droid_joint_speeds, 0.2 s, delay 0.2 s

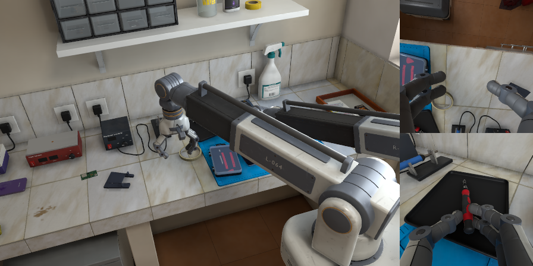R joints -25 74 271 30 -19 54, 823 226 31, 69 49 -53, 59 -81 1, 7, tips 0 -13 145, 12 11 145, -12 10 147. L joints 29 96 143 0 -96 -116, 540 445 165, 0 1 -100, -6 100 1, 60, tips 0 39 137, 12 -38 138, -12 -38 138. Torso joints 663. Camera -360 583 896, 79 -19 -59, -28 -96 -7

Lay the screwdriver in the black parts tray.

[0.00, 0.00, 0.000, 0.00, 0.00, 0.00, 0.92, 0.000, -0.022, 0.001, 0.000, 0.020, 0.000, 0.000, 0.017, -0.001, 0.00, 0.00, 0.000, 0.00, 0.00, 0.00, 0.52, 0.000, 0.000, 0.000, 0.000, 0.000, 0.000, 0.000, 0.000, 0.000, 0.000]
